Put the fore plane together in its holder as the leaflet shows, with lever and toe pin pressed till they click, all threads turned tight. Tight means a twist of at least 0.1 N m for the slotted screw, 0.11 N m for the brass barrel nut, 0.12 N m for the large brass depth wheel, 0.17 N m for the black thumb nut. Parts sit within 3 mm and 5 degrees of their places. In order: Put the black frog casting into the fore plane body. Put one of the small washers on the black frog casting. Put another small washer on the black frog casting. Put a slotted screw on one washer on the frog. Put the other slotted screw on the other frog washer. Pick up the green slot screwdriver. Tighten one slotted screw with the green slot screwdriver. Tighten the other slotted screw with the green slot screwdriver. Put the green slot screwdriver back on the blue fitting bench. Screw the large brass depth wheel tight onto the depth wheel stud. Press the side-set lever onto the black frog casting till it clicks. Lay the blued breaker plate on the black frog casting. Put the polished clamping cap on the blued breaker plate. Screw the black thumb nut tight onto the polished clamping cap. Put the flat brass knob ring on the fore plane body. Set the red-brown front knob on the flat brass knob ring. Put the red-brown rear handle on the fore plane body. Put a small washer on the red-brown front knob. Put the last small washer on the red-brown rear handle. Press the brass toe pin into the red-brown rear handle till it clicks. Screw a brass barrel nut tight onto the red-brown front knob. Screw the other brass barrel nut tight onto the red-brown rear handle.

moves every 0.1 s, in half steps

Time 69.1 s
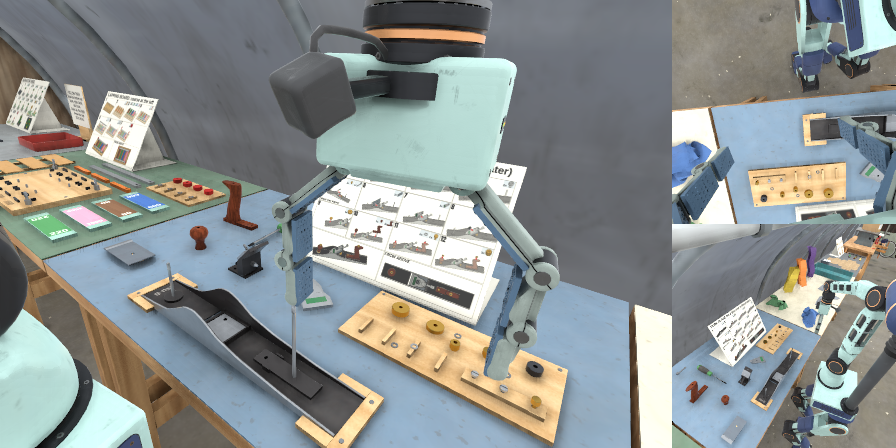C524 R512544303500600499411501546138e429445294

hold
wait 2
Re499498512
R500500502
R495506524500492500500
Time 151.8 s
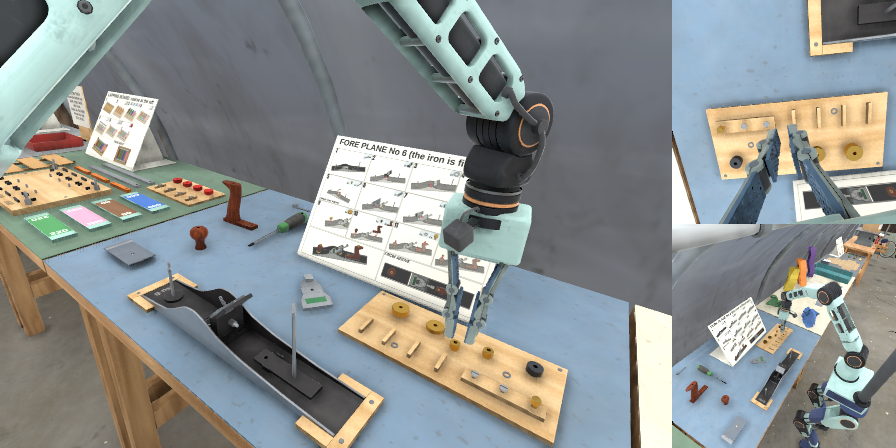C524 R552583352500600498411501545015e480469321

R558516485504498500500
R529508493
R508502499
hold
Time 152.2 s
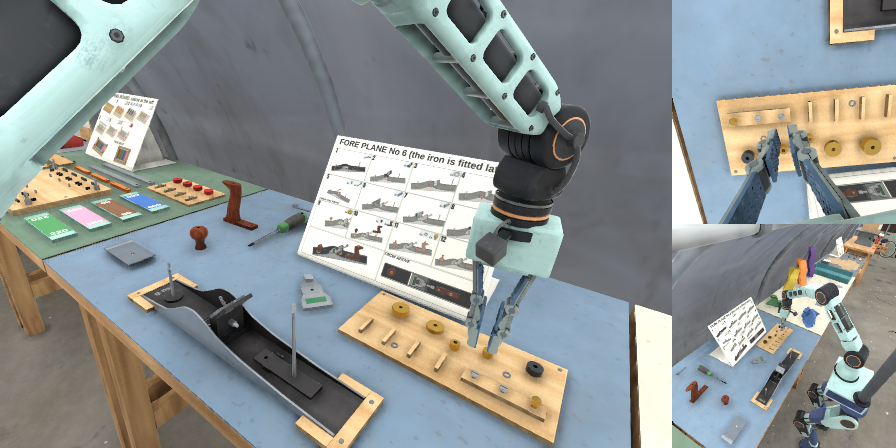C524 R557585351500600500411500545015e487473320

hold
R495526489500500500507
R492552483
R494554485
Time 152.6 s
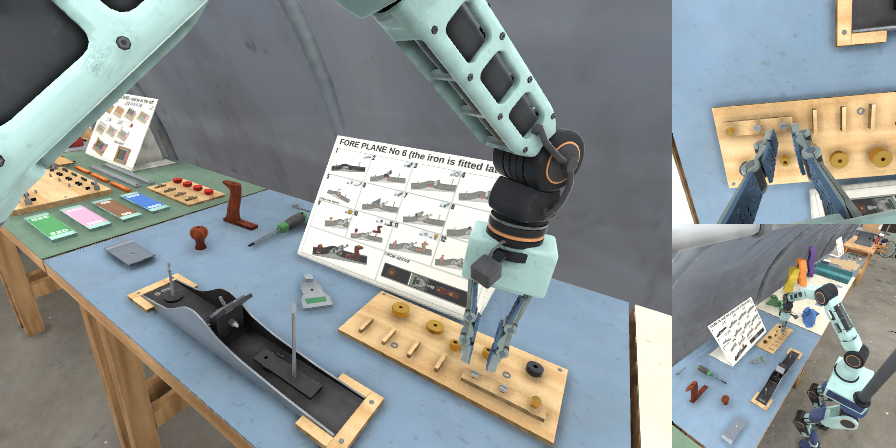C524 R556592349500600500411500545022e488474321

R497542492
R498524498
R498508500
hold
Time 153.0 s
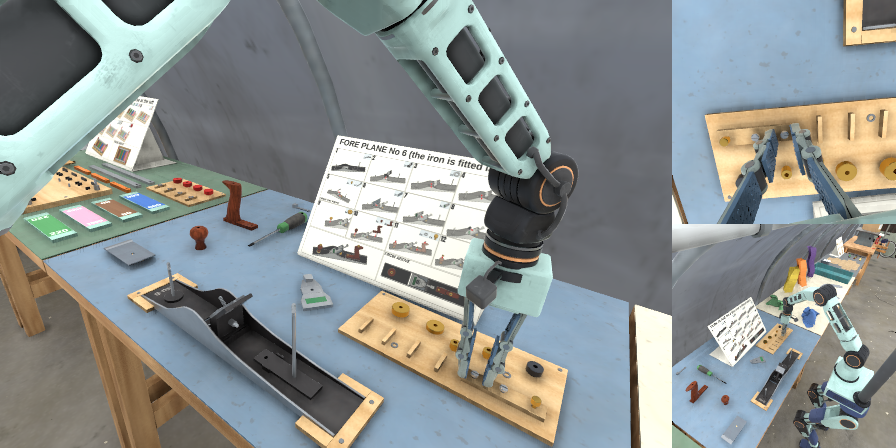C524 R556597348500600500411500545022e489476321

hold
R500500500500500500478
hold
hold
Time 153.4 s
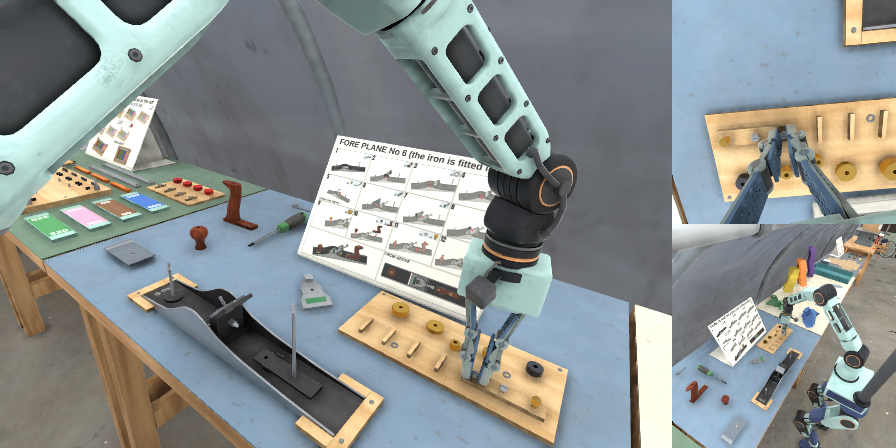C524 R556597348500600500411500545010e489476321

hold
hold
hold
R502496500
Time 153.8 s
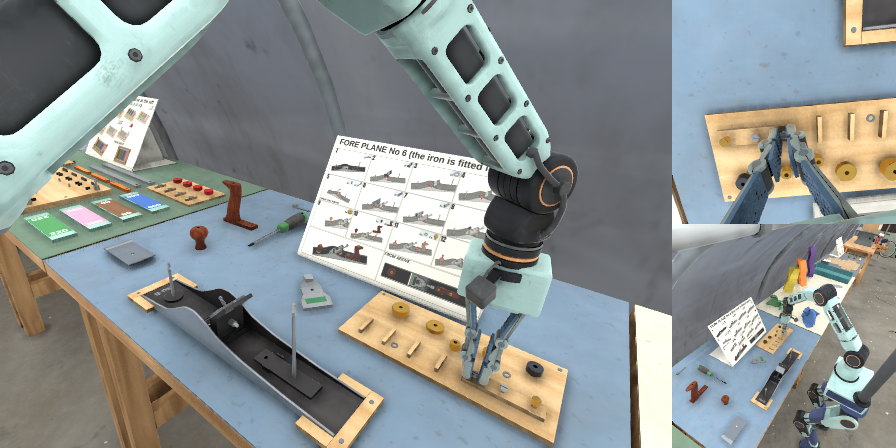C524 R556597348500600500411500545009e489476321

R502474502
R498448502
R485428508498502498500
R468428518496504498500e448462500
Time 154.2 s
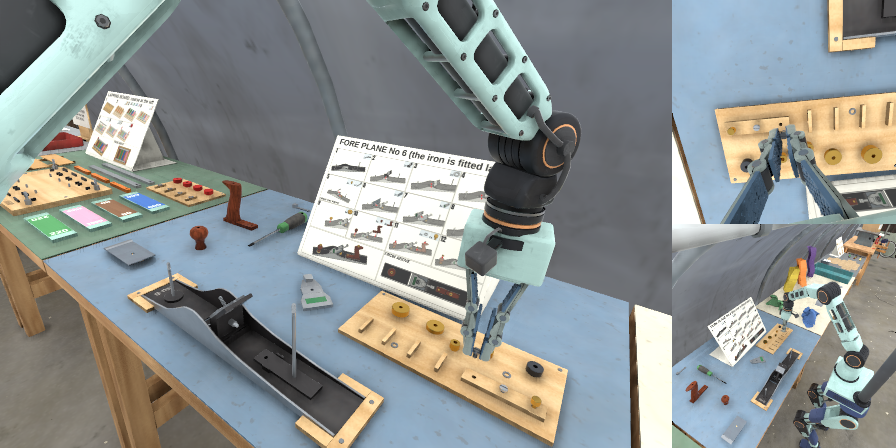C524 R555587349501600500411500545009e485471319

R440454533497504496500e438466511
R416486548496504498500
R403500555494504497500
R403500555495506495500
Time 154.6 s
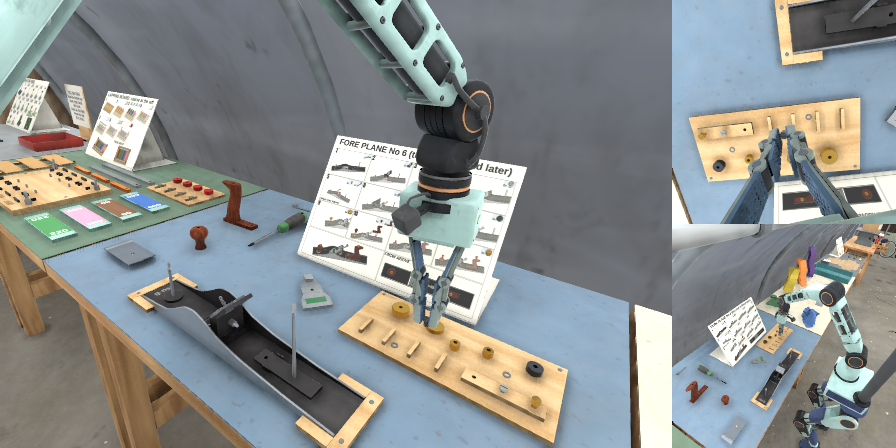C524 R538581358504600497412505548009e471464322

R403500555497506496500
R405500555498504498500
R407500555498504498500
R405500553497506496500
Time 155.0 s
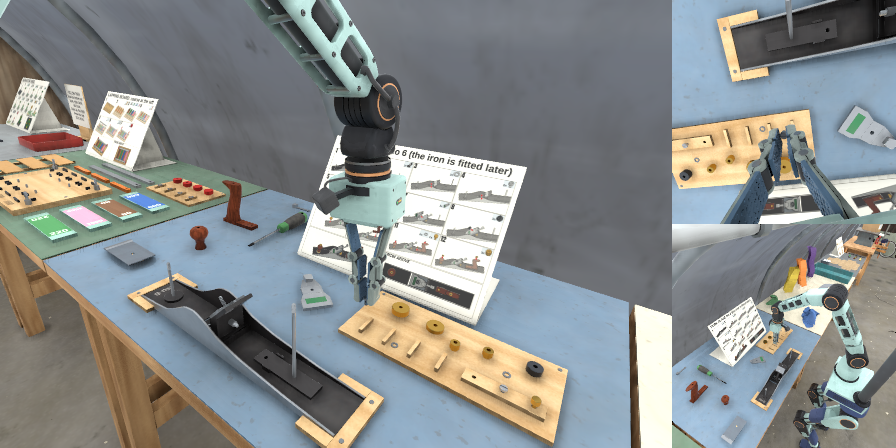C524 R514581372508600495415510552009e458461324

R403500553497506496500
R401500551496504498500
R398500544496504498500
R395500534497504496500e441500507
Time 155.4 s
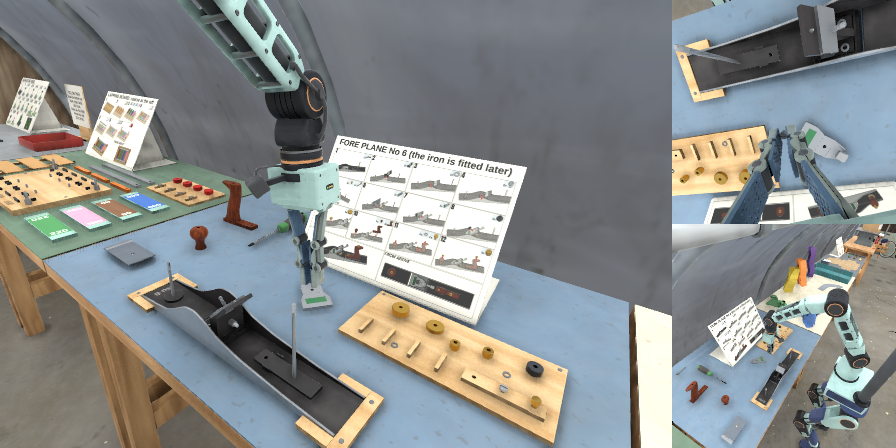C524 R492581382511599491417514555009e446461327

R393500517498504496500e440496499
R390500509498506498500
R391500499496506498500
R396500492496504498500
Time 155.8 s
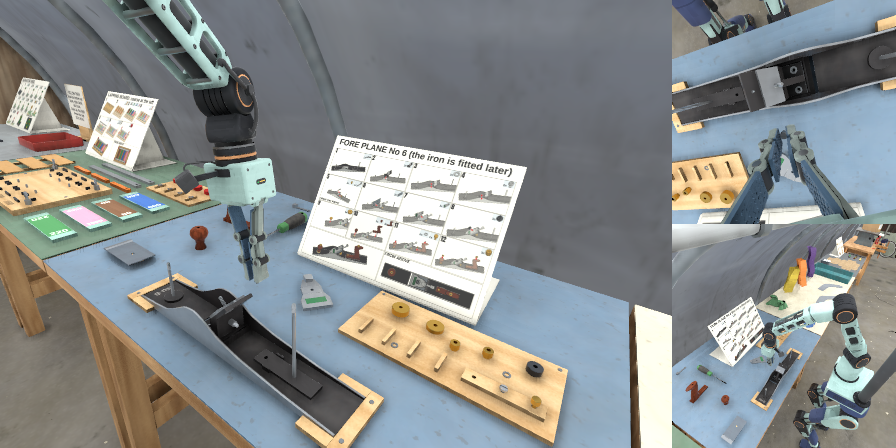C524 R468581384514598489420518557009e433459325

R413500490498502498500
R434500494
R468502498498502500500
hold
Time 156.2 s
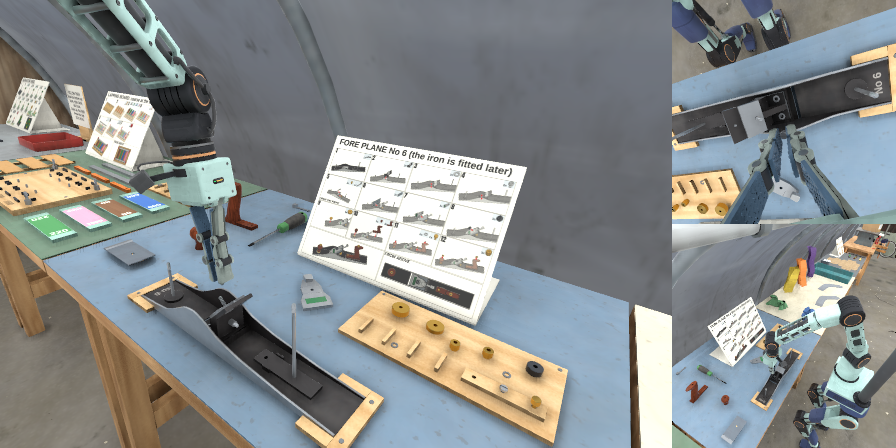C524 R456581382516598488421520558009e427458323

R500500500
hold
hold
R497504492
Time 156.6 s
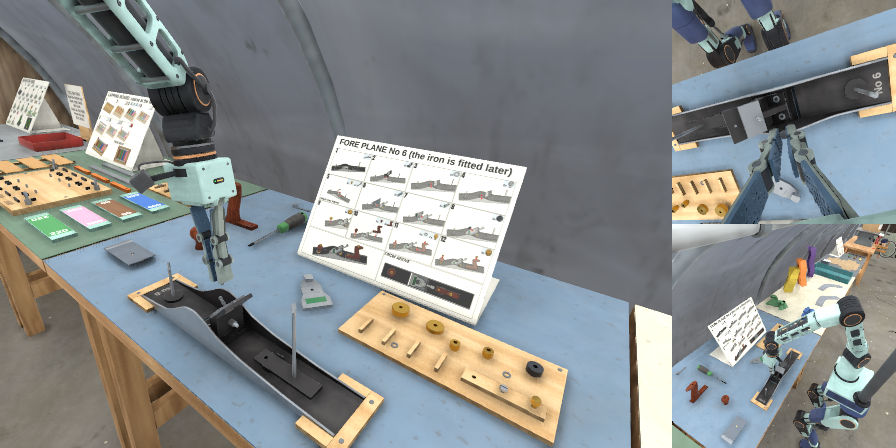C524 R456581382515598488421519558009e427458323

R494512485
R498528486
R505544491
R509550495
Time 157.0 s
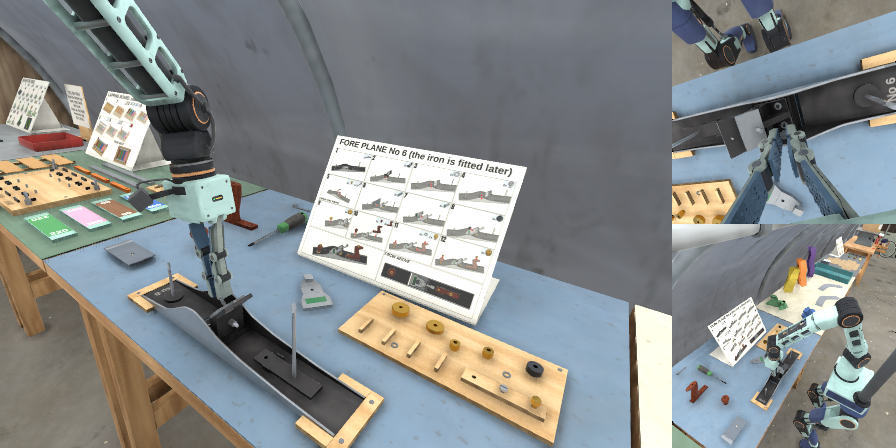C524 R456588379515598488421520558009e427459324

R507544495
R504530497
R502518498
R500508498
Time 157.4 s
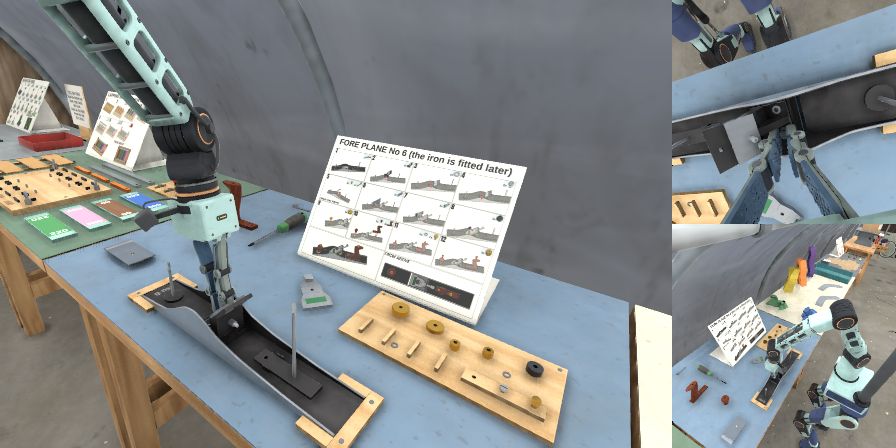C524 R457594379515598488421519558009e427462328

R500506498
R502506498
R502508500
hold
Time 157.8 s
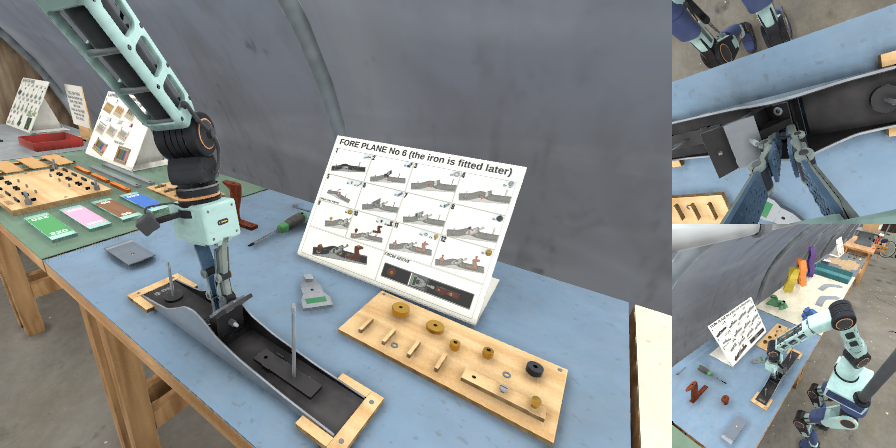C524 R457596378515598488421519558010e427463329

hold
hold
R498500502
R498502502
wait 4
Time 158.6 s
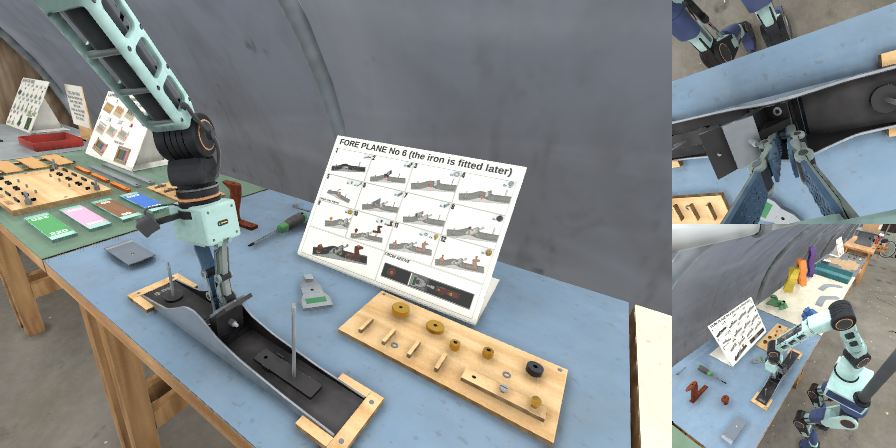C524 R457596378515598488421519558009e427463329

R500502502
hold
hold
hold
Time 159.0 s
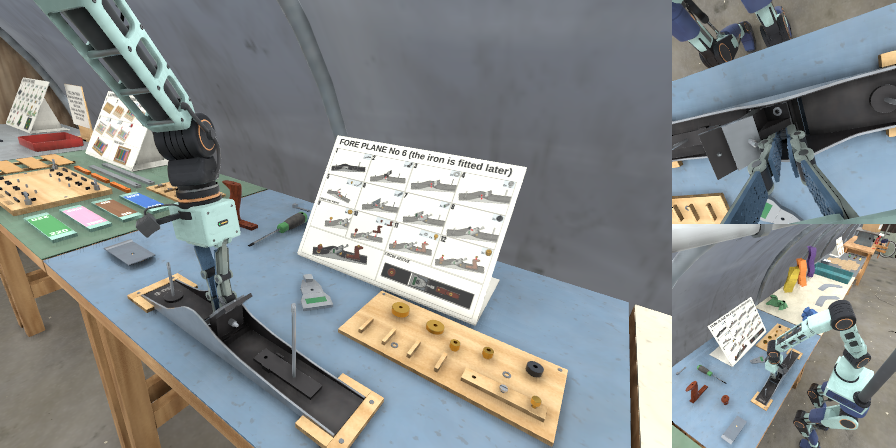C524 R457596378515598488421519558010e427463330

R500502502502500500510
R500502502502500500505
hold
R502502498
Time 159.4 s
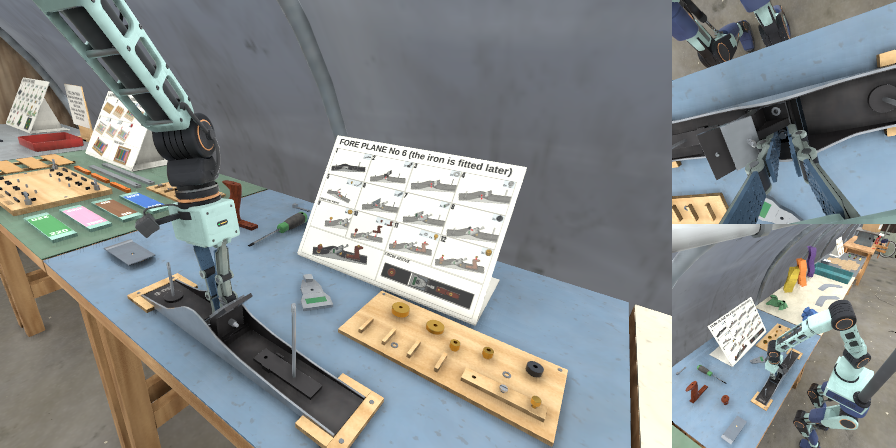C524 R457596379515598489421519558014e427463329

hold
hold
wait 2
R496474502
R491444507
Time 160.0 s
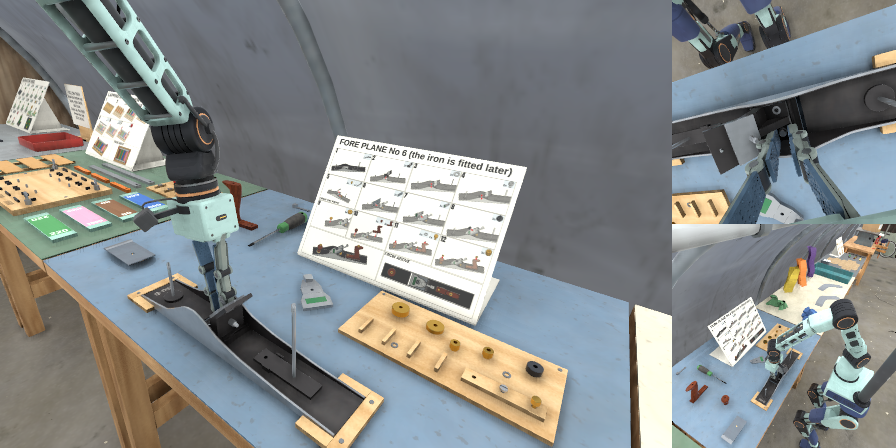C524 R457592379515598489421519558015e427462328

R493428509
R503428512
R536440516502504504500
R573454517505506507500
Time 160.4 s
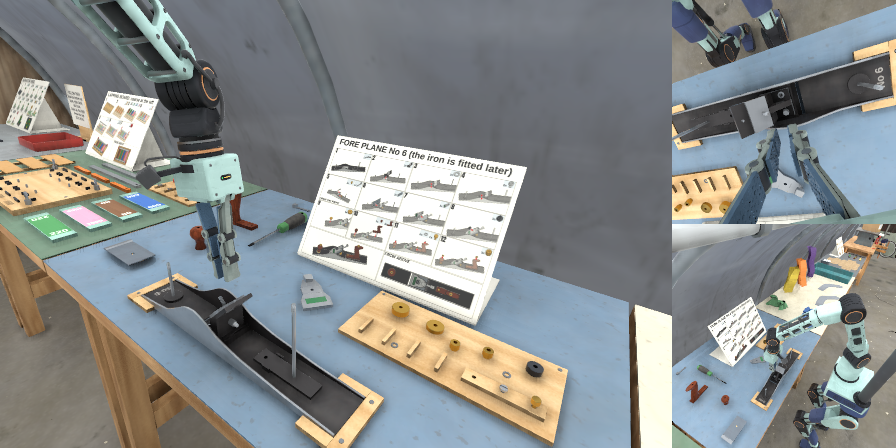C524 R461577382513599490422516560015e430457321

R595466501505506505500
R595476481502504502500
R596482469502502500500
R597486465502502500500
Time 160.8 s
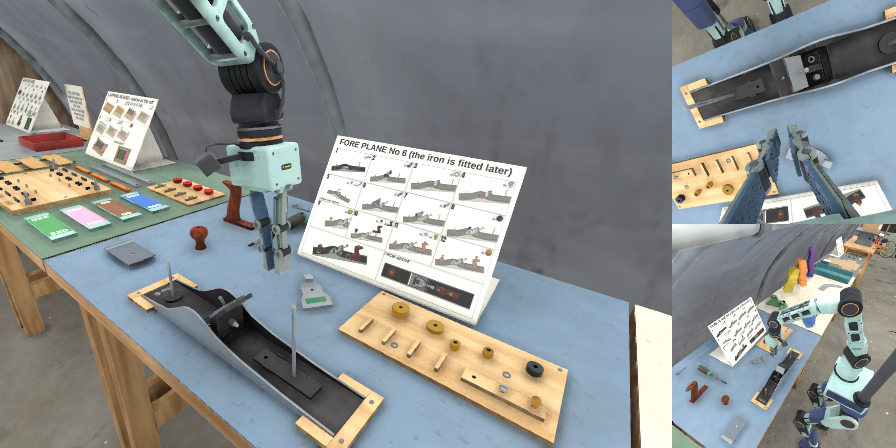C524 R483572378511599492423513563015e439455318

R593490463502502502500e529498495
R597496461
R595504463502504500500
R597510461504504500500
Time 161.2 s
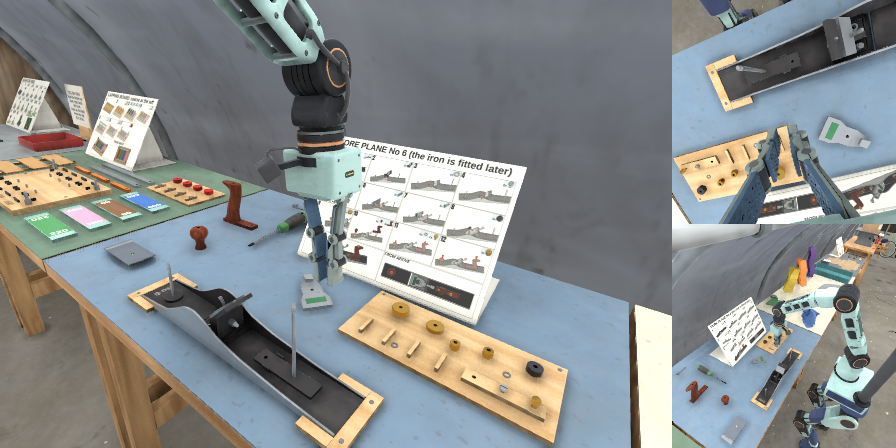C524 R504572369509599493424511565015e446455318

R595514461504504502500
R591518461502504502500
R591520461504504502500
R593520461504506502500
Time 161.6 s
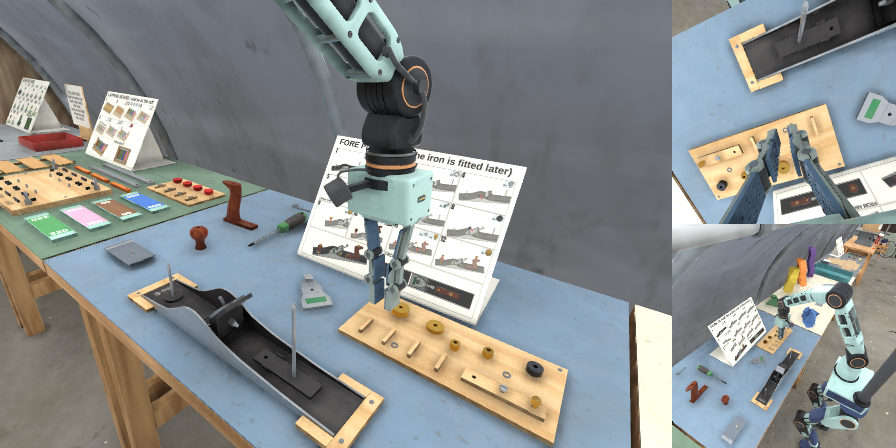C524 R522575362506600495426508567015e458459321

R593520461504506502500
R593520463504504502500
R591520463504504502500
R593520461504504502500
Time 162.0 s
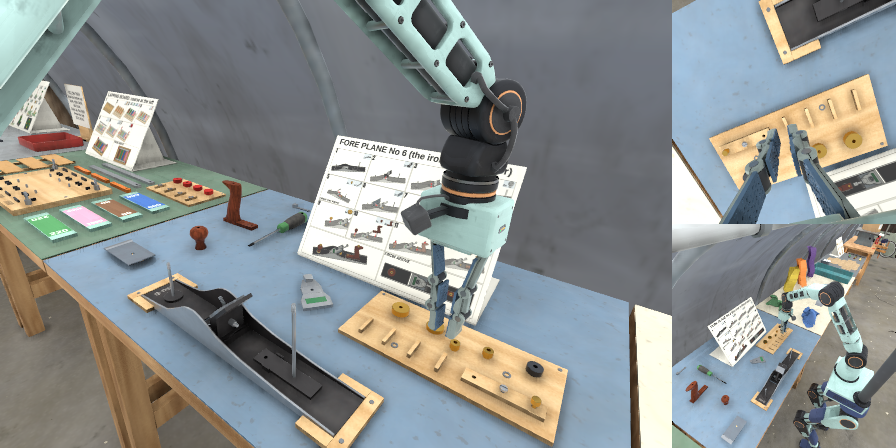C524 R546581352502600498429503570015e473465322

R593520461504504502500
R589520462504504500500
R572516468504504500500e551536498
R553512478502504500500
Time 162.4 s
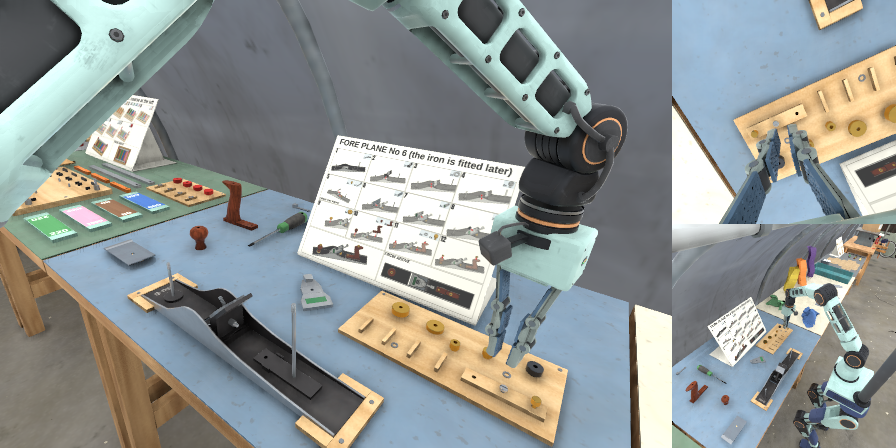C524 R562584345500600500430500572015e487474322

R527506489
hold
R500498500
hold
